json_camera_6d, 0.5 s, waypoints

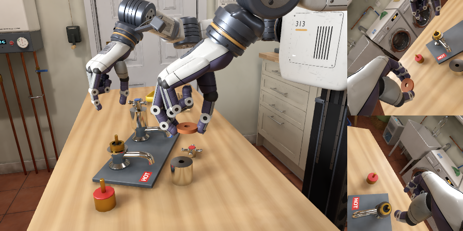R -148 -32 631, 3 95 31, -74 23 -63, 31, tips 15 15 124, 15 78 125, 6 44 74, -10 40 64, -21 39 59. L 21 15 431, 4 94 35, 99 2 -17, 27, tips 16 -25 125, 23 -67 125, 7 -67 126, -10 -43 57, -22 -42 51. Base. Camera 368, -4 -94 -35
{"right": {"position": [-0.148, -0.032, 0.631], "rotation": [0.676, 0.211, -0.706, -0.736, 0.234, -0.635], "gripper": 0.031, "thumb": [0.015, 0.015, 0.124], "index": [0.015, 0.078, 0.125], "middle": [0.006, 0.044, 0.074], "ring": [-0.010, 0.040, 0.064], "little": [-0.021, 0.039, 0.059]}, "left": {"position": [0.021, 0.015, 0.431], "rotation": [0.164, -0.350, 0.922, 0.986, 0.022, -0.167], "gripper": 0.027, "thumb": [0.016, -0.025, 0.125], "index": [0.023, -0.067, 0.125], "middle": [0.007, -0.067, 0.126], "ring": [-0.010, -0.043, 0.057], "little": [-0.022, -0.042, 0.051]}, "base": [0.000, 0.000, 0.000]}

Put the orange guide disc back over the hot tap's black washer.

{"right": {"position": [-0.148, -0.032, 0.631], "rotation": [0.676, 0.211, -0.706, -0.736, 0.235, -0.635], "gripper": 0.030, "thumb": [0.015, 0.016, 0.124], "index": [0.016, 0.078, 0.125], "middle": [0.006, 0.044, 0.074], "ring": [-0.010, 0.040, 0.066], "little": [-0.021, 0.039, 0.059]}, "left": {"position": [0.026, 0.017, 0.426], "rotation": [0.151, -0.350, 0.924, 0.988, 0.018, -0.155], "gripper": 0.012, "thumb": [0.016, -0.033, 0.123], "index": [0.023, -0.064, 0.124], "middle": [0.007, -0.061, 0.124], "ring": [-0.010, -0.043, 0.057], "little": [-0.022, -0.042, 0.051]}, "base": [0.000, 0.000, -0.007]}
